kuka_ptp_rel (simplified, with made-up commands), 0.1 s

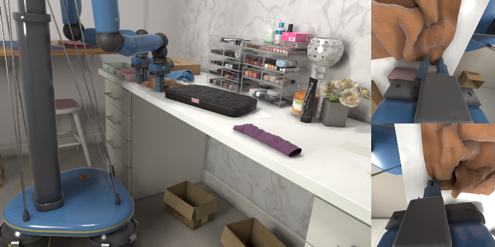R joints -27 0 93 0 -90 -81, 405 -51 763, 4 1 -100, 95 31 4, 2. L joints -13 -5 98 0 -93 -77, 398 141 764, 1 0 -100, -100 0 -1, 23. Torso joints 707. Base. Camera -310 -1421 1126, 51 80 -32, 85 -52 6

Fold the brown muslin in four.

R: GRIP(3.5)
L: PTP_REL {A1 0.07, A2 0.31, A3 -0.32, A4 0.06, A5 -0.17, A6 -0.08}
L: GRIP(18.3)
